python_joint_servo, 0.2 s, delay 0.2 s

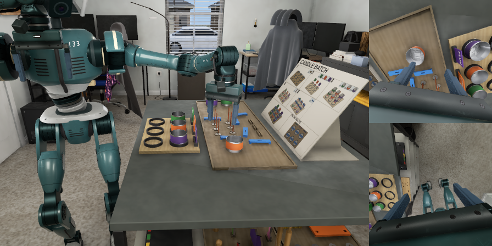R joints 120 13 -92 85 -61 97 -106, 416 1 275, 0 0 -100, 0 -100 0, 110. L joints 70 63 -50 68 -107 106 -47, 489 522 109, 0 0 -100, -72 -70 0, 74. Torso joints 369. Base. Camera 1223 153 430, -88 28 -38, 30 95 0
right.servo_j([2.091, 0.225, -1.598, 1.487, -1.072, 1.697, -1.853])
right.gripper.move(0.110)
left.servo_j([1.215, 1.099, -0.881, 1.179, -1.867, 1.846, -0.817])
left.gripper.move(0.074)
torso.move(0.369)
base.move(0.000, 0.000, 0.000)

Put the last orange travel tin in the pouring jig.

right.servo_j([2.090, 0.225, -1.598, 1.487, -1.071, 1.698, -1.853])
left.servo_j([1.295, 0.941, -0.936, 0.820, -1.988, 1.746, -1.014])
